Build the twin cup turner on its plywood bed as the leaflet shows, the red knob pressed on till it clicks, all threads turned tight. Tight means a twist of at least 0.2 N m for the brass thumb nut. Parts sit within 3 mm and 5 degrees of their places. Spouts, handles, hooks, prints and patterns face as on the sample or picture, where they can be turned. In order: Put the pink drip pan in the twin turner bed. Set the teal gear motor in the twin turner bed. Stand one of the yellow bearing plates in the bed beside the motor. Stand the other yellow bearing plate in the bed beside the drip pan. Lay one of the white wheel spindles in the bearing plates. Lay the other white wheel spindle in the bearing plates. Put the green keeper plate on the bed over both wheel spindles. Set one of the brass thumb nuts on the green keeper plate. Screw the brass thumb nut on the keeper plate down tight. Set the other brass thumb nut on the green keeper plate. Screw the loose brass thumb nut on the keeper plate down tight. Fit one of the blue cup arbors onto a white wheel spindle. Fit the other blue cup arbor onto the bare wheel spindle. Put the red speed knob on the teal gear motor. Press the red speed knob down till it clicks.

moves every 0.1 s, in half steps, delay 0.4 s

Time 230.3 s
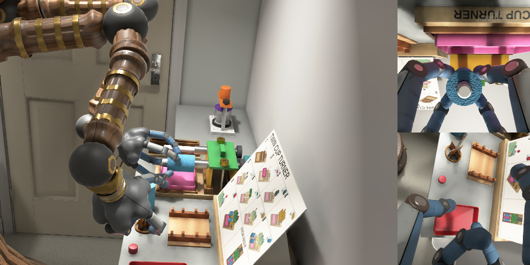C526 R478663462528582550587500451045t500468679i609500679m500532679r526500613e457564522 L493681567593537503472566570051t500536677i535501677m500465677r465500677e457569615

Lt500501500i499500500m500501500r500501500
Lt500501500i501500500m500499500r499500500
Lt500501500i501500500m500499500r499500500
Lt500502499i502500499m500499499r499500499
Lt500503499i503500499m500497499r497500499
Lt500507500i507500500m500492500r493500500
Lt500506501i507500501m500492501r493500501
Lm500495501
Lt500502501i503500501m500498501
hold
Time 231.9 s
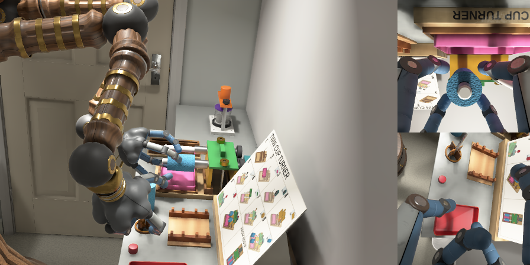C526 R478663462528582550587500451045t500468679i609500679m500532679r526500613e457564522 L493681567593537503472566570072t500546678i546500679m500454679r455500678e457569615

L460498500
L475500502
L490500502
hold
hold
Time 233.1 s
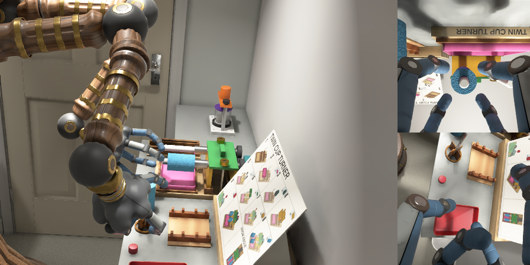C526 R478663462528582550587500451045t500468679i609500679m500532679r526500613e457564522 L479681567593537503472566570072t500546678i546500679m500454679r454500679e458574611

L501484496482486526500
L501484496480486525500
L501482496480486525500e494470568
L501482496480486525500e492476568
L501484496480488525500e490480567
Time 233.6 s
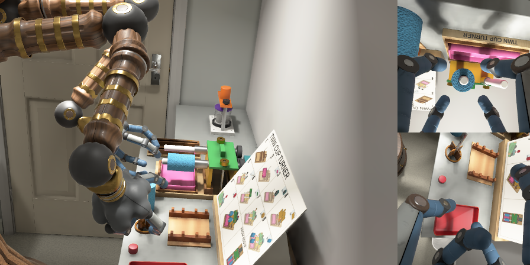C526 R478663462528582550587500451045t500468679i609500679m500532679r526500613e457564522 L474679566584554507452568556084t500552678i552500679m500448679r448500679e458567621

L503484494480488525500
L503484492480486525500
L501488492480486525500
L502490490480486525500
L502490490482486526500
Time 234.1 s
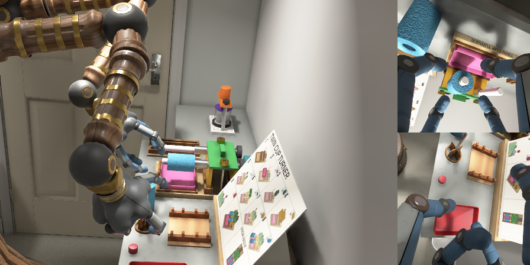C526 R478663462528582550587500451045t500468679i609500679m500532679r526500613e457564522 L474675564569572505432563537084t500552678i552500679m500448679r448500679e456562635

L502492488482486526500
L500494484480486525500
L502494484480486525500
L503496482480486525500
L501498480480486525500
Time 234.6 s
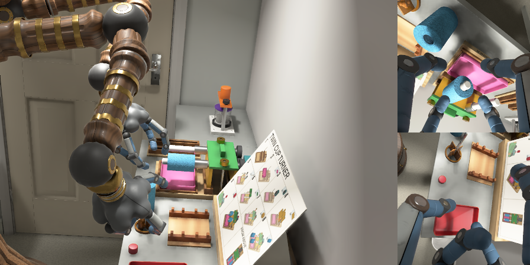C526 R478663462528582550587500451045t500468679i609500679m500532679r526500613e457564522 L474673561549587499414548516084t500552678i552500679m500448679r448500679e453559649

L503498480480486525500
L503498480480486523500
L501500480480486523500
L501500482480486525500
L503498482480486525500
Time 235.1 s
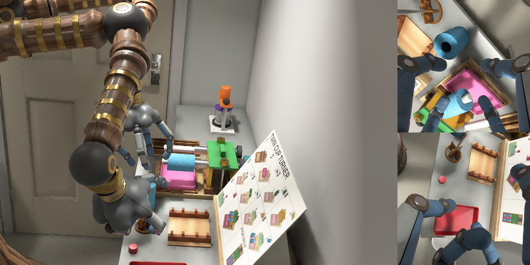C526 R478663462528582550587500451045t500468679i609500679m500532679r526500613e457564522 L475672555527595487404527496084t500552678i552500679m500448679r448500679e451564659

L501500480480486525500
L501500480480486525500
L503500480480486523500
L501498480480486523500
L499500480480486525500
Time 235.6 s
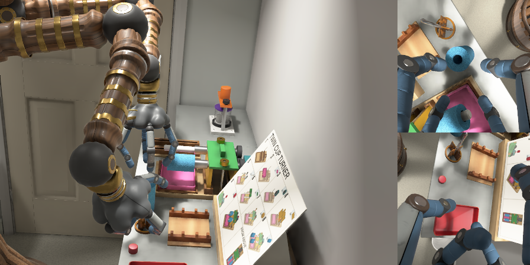C526 R478663462528582550587500451045t500468679i609500679m500532679r526500613e457564522 L475672549507596472402501479084t500552678i552500679m500448679r448500679e450574666

L501500482480486523500
L500500484483488520500
L500500488487490516500
L500500490490494513500
hold
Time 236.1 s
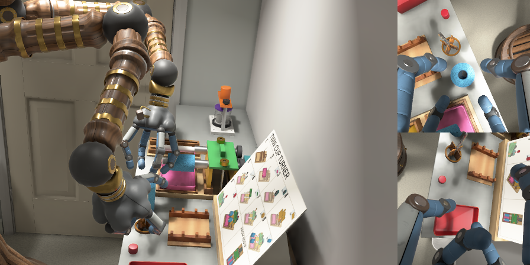C526 R478663462528582550587500451045t500468679i609500679m500532679r526500613e457564522 L475672542489588454409472468084t500552678i552500679m500448679r448500679e449589671

L498500500498498502500
hold
hold
L496486501500492498500
L496474499500484498500
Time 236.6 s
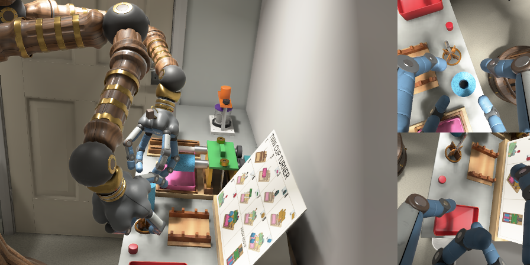C526 R478663462528582550587500451045t500468679i609500679m500532679r526500613e457564522 L476672539482582446415459466084t500552678i552500679m500448679r448500679e447598672

L494468501500478500500
L494470501500472500500
L494476499500466500500
L494480499500464500500
L494486501500464498500
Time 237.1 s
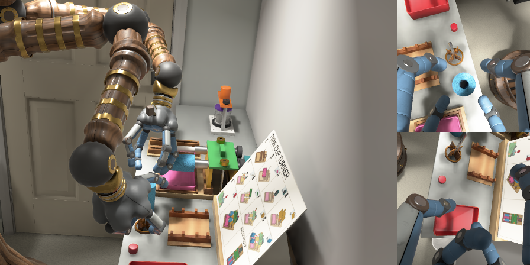C526 R478663462528582550587500451045t500468679i609500679m500532679r526500613e457564522 L476669539487582444418459459084t500552678i552500679m500448679r448500679e447596674

L494492501500464498500
L492494499500464500500
L492498499500466500500
L494502499500466500500
L494504499500464500500
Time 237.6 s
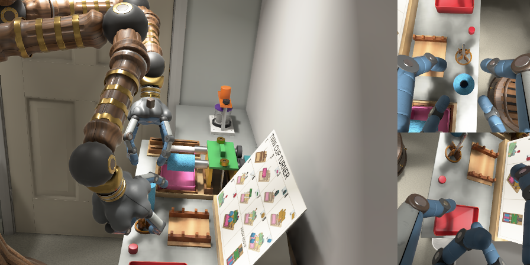C526 R478663462528582550587500451045t500468679i609500679m500532679r526500613e457564522 L475664539509582444439460432084t500552678i552500679m500448679r448500679e446581677

L494508499500464500500
L494514497500464498500
L494520497500466498500
L494526499500468500500
L494528499500474500500
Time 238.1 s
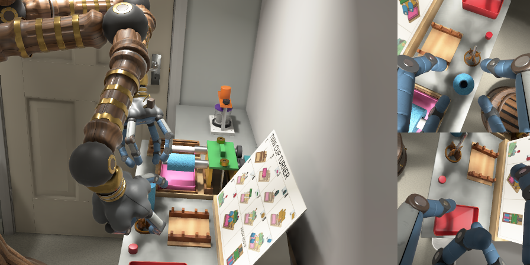C526 R478663462528582550587500451045t500468679i609500679m500532679r526500613e457564522 L475665539526582450465460415084t500552678i552500679m500448679r448500679e447583675

L496524499500482498500
L496514499
hold
hold
hold
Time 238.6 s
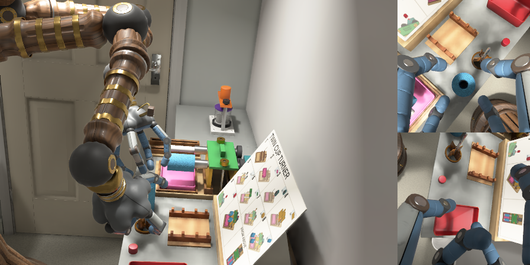C526 R478663462528582550587500451045t500468679i609500679m500532679r526500613e457564522 L474671539538582458487460409084t500552678i552500679m500448679r448500679e449593671

L498514502500498500500
L498532502
L498544502
L499546504498500500500e496528499
L497546504e496526499
L498540502e494532497
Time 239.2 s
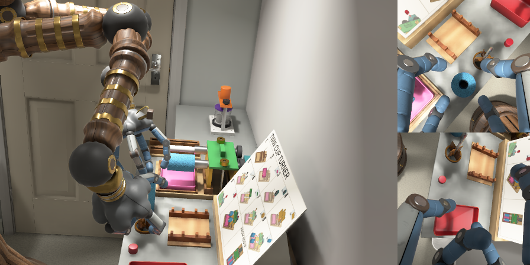C526 R478663462528582550587500451045t500468679i609500679m500532679r526500613e457564522 L474673539540582459489460409084t500552678i552500679m500448679r448500679e449596669

L498534502e494530497
L498526502e496522497
L496514501e498512498
Le500502498
hold
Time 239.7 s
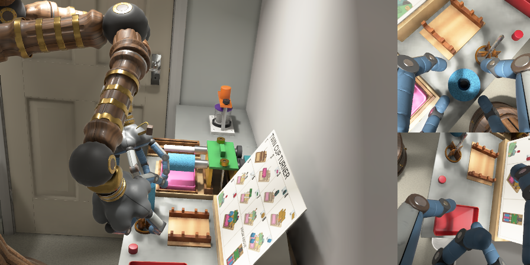C526 R478663462528582550587500451045t500468679i609500679m500532679r526500613e457564522 L475687539540582459490459409084t500552678i552500679m500448679r448500679e448606669

hold
L498498500
hold
L500498498
hold
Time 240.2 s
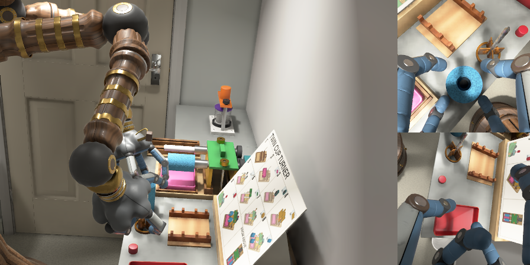C526 R478663462528582550587500451045t500468679i609500679m500532679r526500613e457564522 L474690539540582459490459409084t500552678i552500679m500448679r448500679e447607669

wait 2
Lt500495500i494500500m500506500r505500500
Lt500490500i489500500m500511500r511500500
Lt500489500i488500500m500512500r511500500
Lt500489500i488500500m500512500r511500500
Lt500499500i496500499m500504499r503500499
Lt500491497i486500495m500514495r514500495
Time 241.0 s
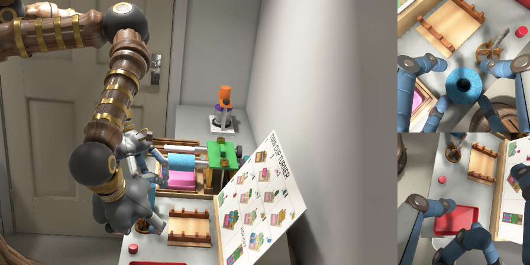C526 R478663462528582550587500451045t500468679i609500679m500532679r526500613e457564522 L475690539540582459490459409074t500547678i547500679m500453679r452500679e448607669

Lt500482492i474500487m500526487r526500488
Lt500476488i466500482m500534482r534500483
Lt500478489r533499483
Li469501484
hold
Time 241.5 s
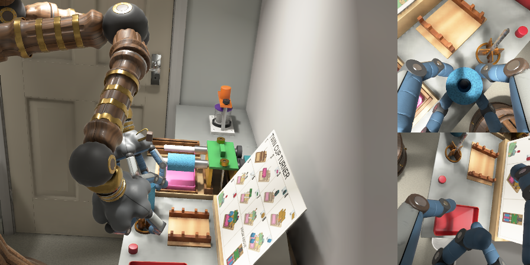C526 R478663462528582550587500451045t500468679i609500679m500532679r526500613e457564522 L475690539540582459490459409056t500538678i537500678m500462678r461500678e448607669

hold
L498478502
L493458503502502498500
L480458509510510498500
L469466516517518496500
L461478518523522495500
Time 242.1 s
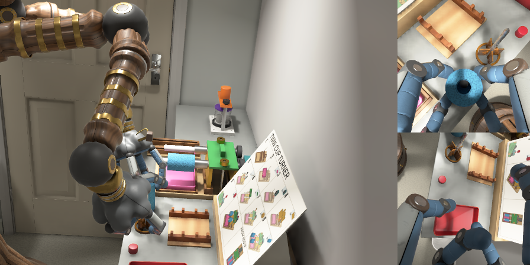C526 R478663462528582550587500451045t500468679i609500679m500532679r526500613e457564522 L475689539540582459490459409053t500536677i536499677m500463678r462501678e448607669

L459492520525524494500
L462498521525526494500i469502484m499533482r533498483
L468498521527526496500
L472498522527524496500
L479498521527524494500
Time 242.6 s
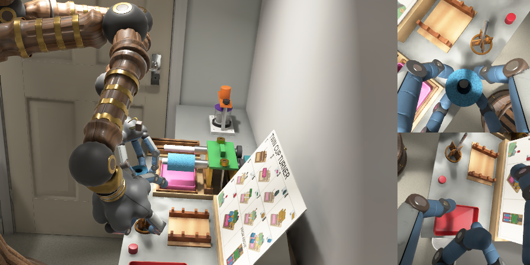C526 R478663462528582550587500451045t500468679i609500679m500532679r526500613e457564522 L468681542538586465475473407053t500536677i536499677m500463678r462501678e450594667

L481498521527526494500
L483498522525526496500e505446466
L485498522525524496500t500480491i469503485r533497483
L487498522527524496500
L487498522527524494500
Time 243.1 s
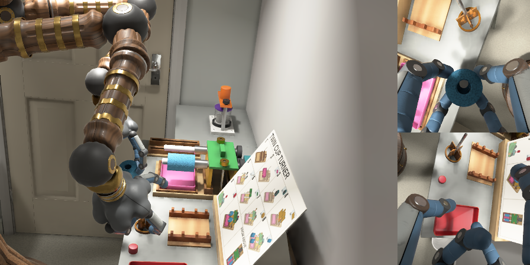C526 R478663462528582550587500451045t500468679i609500679m500532679r526500613e457564522 L460681549536591478452498412053t500536677i536499677m500463678r462501678e453579659

L488498523525524494500
L488498523525524496500
L488498523527526496500
L488500523527526494500
L490498523525524494500
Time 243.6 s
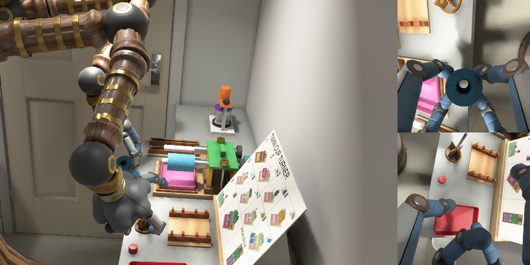C526 R478663462528582550587500451045t500468679i609500679m500532679r526500613e457564522 L457681555537593492433521429053t500536677i536500677m500463678r462500678e454566649

L488498523525524494500e505508483
L488498523527524494500e507518483
L490500523527524494500e504502472
L490500523525524494500i469502485m497533482r533496483e501492466
L488500523525526494500e505514483
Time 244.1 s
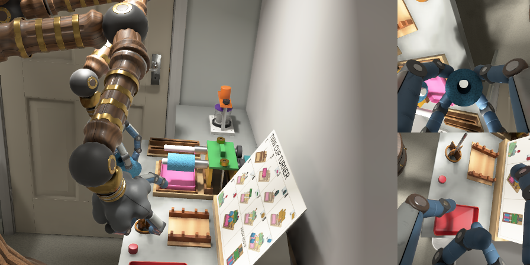C526 R478663462528582550587500451045t500468679i609500679m500532679r526500613e457564522 L455681562542591505420540455053t500536677i536500677m500463678r462500678e455557638

L488498523525526494500e506522487
L488500525525524494500e504506474
L488500525527524494500e501498464
L488500523527524494500e505518481
L488500523525524494500e506524487
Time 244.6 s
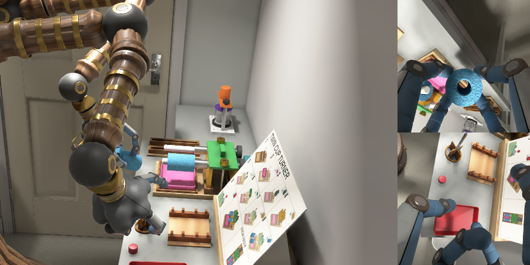C526 R478663462528582550587500451045t500468679i609500679m500532679r526500613e457564522 L453681568549585516415551487053t500536677i536500677m500463678r462500678e456560632

L490500525525524494500e502510474
L490500525525526494500e499498465
L490500523525524494500
L492498523525524494500
L496500524527524494500
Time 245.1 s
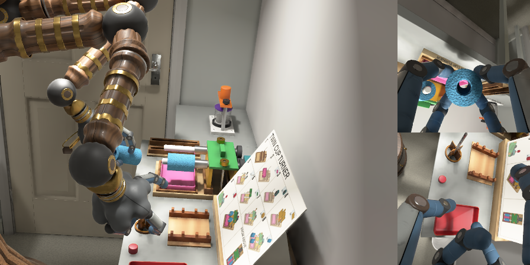C526 R478663462528582550587500451045t500468679i609500679m500532679r526500613e457564522 L451681575559577523419555521053t500536677i536500677m500463678r462500678e457563626

L500500524527524494500
L506500525525524494500i470502485m496534481r533496482
L510500526525526496500
L516500527525526496500e497500493
L522500526525524494500e506516517
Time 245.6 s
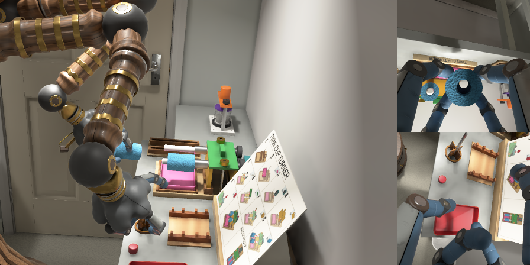C526 R478663462528582550587500451045t500468679i609500679m500532679r526500613e457564522 L450681582570566526433549556053t500536677i536500677m500463678r462500678e456562613

L527500524523522493500e505514519
L533500523521520495500e499498508
L538500516515514496500e500490516
L540498506e501488533
L526498504e500492526
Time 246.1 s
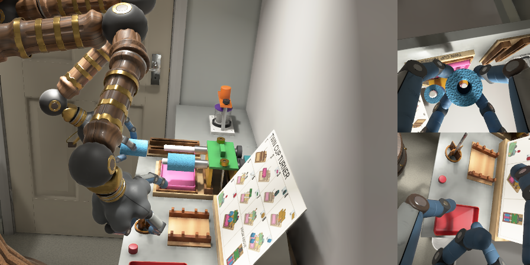C526 R478663462528582550587500451045t500468679i609500679m500532679r526500613e457564522 L455681588578558523450537579053t500536677i536500677m500463678r462500678e456562611

L508498503500500500500
hold
hold
hold
hold
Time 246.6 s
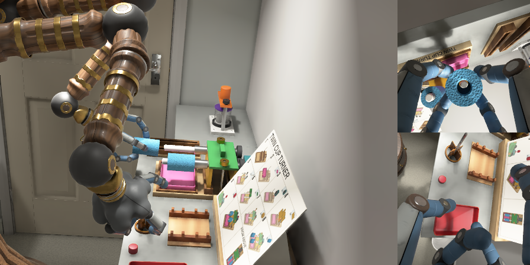C526 R478663462528582550587500451045t500468679i609500679m500532679r526500613e457564522 L464681590581554521458530585053t500536677i536500677m500463678r462500678e456561616

L496500501
hold
Li470502486m495534482r533495482
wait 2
L501500504499502496500e504514515
L505500507499502492500e508526526
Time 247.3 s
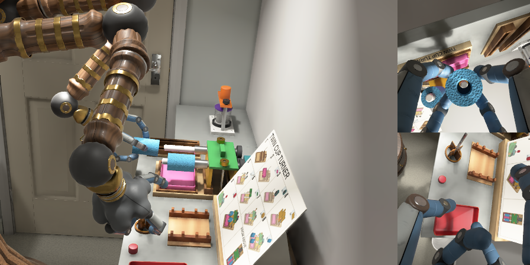C526 R478663462528582550587500451045t500468679i609500679m500532679r526500613e457564522 L464681590581554521458530585053t500536677i536500677m500463678r462500678e456561616

L509502507500502490500e508534526
L510502503499504492500e505532523
L512502504501502494500e505516521
L514500504501502496500e501508518
L514498502
L512498502
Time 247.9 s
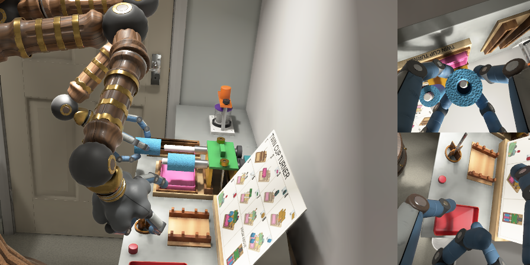C526 R478663462528582550587500451045t500468679i609500679m500532679r526500613e457564522 L466681591585549519461533586053t500536677i536500677m500463678r462500678e458567620

L516498502
L522498501
L532498501
L542500502e497486520
L548500503e496490524
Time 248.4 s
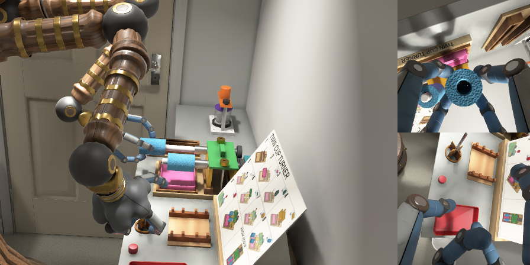C526 R478663462528582550587500451045t500468679i609500679m500532679r526500613e457564522 L470681591586548519463533587053t500536677i536500677m500463678r462500678e458568623

L550498504e498496540
L550498504i471503486m495534481r534495481e498506550
L548498503e498504542
L544498503e498506540
L536498503e497518544
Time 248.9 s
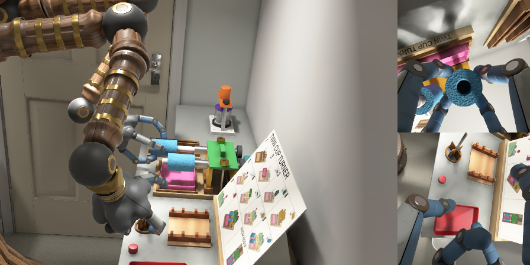C526 R478663462528582550587500451045t500468679i609500679m500532679r526500613e457564522 L481681591586548519462533587053t500536677i536500677m500463678r462500678e457564626

L522498501e498516528
Le500506514
hold
hold
L506500501
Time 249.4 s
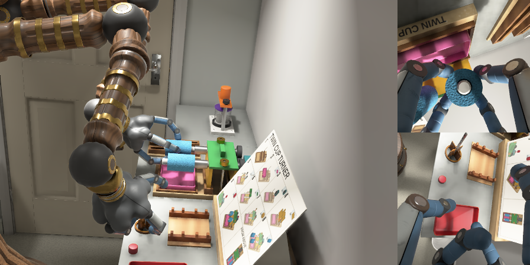C526 R478663462528582550587500451045t500468679i609500679m500532679r526500613e457564522 L492681592586548519462533587053t500536677i536500677m500463678r462500677e457566638

L512500502
L514498502
L514498502
hold
hold
